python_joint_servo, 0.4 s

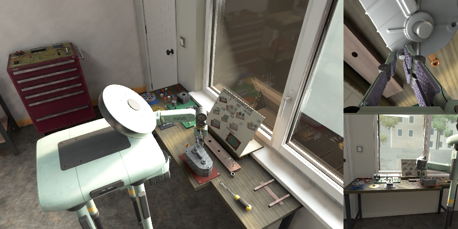R joints -87 96 81 115 81 96 93, 609 209 99, 0 0 -100, -84 54 0, 15. Torso joints 588. Base. Camera -6 -764 1209, 32 73 -60, 90 -43 -4
arm.servo_j([-1.517, 1.676, 1.407, 2.016, 1.406, 1.670, 1.627])
arm.gripper.move(0.015)
torso.move(0.588)
base.move(0.000, 0.000, 0.000)

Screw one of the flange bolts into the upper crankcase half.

arm.servo_j([-1.528, 1.739, 1.451, 2.017, 1.372, 1.606, 0.698])
arm.gripper.move(0.016)
